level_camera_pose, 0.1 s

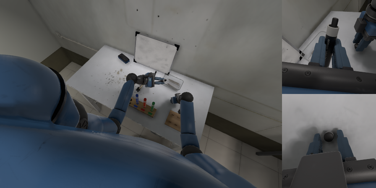R 266 828 399, -5 93 37, 99 0 14, 34. L 150 664 474, 93 33 16, 0 44 -90, 19. Base. Camera 1603, 0 87 49, 100 0 0
R567707350495593537599500514034 L537666369593533516500544410019 B500500500

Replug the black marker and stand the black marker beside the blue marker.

R566708350495593537599500514034 L537666369593533516500544410000
